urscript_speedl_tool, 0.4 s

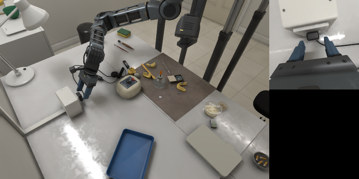R -273 717 614, -39 86 -32, -64 0 77, 60. Camera 782, 0 75 66, 100 0 0

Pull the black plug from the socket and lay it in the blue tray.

speedl(in_tool([0.001, 0.001, 0.036, 0.00, -0.01, 0.00]), a=5)
rq_move(202)
